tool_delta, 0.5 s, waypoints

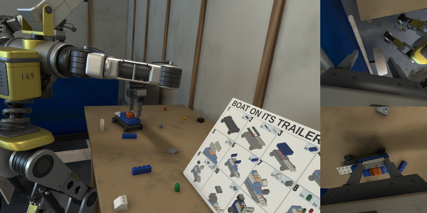R -94 335 1053, 0 100 0, 59 0 -81, 62. L -536 106 1229, 0 100 0, -3 0 -100, 86. Base. Camera 419, 2 27 96, 100 -9 0

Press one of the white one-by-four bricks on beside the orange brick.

R499502514500500500490 L500500500500501501500 B500500500
